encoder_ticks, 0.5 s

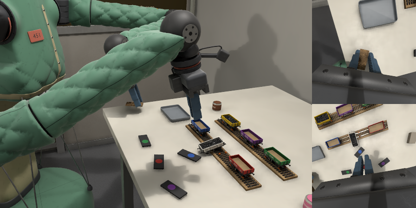R joints 59 52 -42 104 -107 102 11, 806 -355 152, 21 12 -97, 49 -87 0, 6. L joints 84 21 -93 126 64 -97 113, 568 -80 39, 33 5 -94, 16 -99 0, 26. Torso joints 559. Camera 871 -1019 471, -22 88 -41, 97 25 1
2725,2636,1568,3237,828,3210,2173,6,3008,2289,986,3485,2777,948,3338,26,559

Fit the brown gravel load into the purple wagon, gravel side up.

2726,2635,1568,3236,828,3211,2174,8,3052,2279,1025,3333,2843,1029,3041,22,558
